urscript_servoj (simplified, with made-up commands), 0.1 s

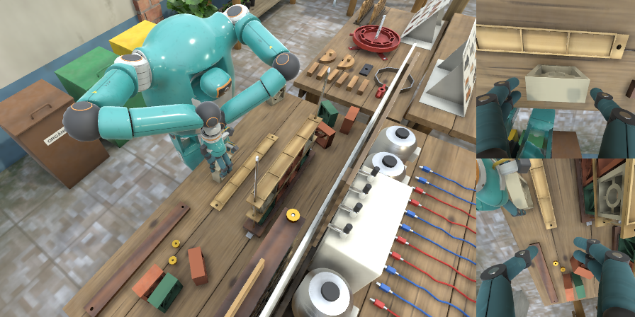R joints 102 71 -90 123 -81 76 -112, 375 -194 287, 3 0 -100, 100 5 3, 55, tips 0 -36 145, 12 36 147, -12 36 147. L joints 99 12 -101 105 -98 63 37, 256 -85 111, 0 0 -100, 22 -98 0, 111, tips 0 64 146, 12 -64 147, -12 -64 147. Torso joints 486. Base. Camera 839 -498 1049, -46 40 -80, 68 73 -3
right: servoj([1.7775, 1.2474, -1.5678, 2.1522, -1.4178, 1.3188, -1.9499])
right: rq_move(143)
right: set_thumb([0.000, -0.036, 0.145])
right: set_index([0.012, 0.036, 0.147])
right: set_middle([-0.012, 0.036, 0.147])
left: servoj([1.7224, 0.2060, -1.7666, 1.8327, -1.7143, 1.0913, 0.6538])
left: rq_move(31)
left: set_thumb([0.000, 0.064, 0.146])
left: set_index([0.012, -0.064, 0.147])
left: set_middle([-0.012, -0.064, 0.147])
set_torso([0.486])
set_base([0.000, 0.000, 0.0000])

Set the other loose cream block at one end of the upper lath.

right: servoj([1.7976, 1.1944, -1.6246, 2.1981, -1.4611, 1.2882, -1.4438])
right: rq_move(142)
left: servoj([1.7545, 0.3107, -1.7437, 1.9483, -1.6965, 1.1031, 0.7166])
left: rq_move(17)
left: set_thumb([0.000, 0.068, 0.146])
left: set_index([0.012, -0.067, 0.147])
left: set_middle([-0.012, -0.067, 0.147])
set_torso([0.485])
set_base([0.000, 0.000, 0.0001])
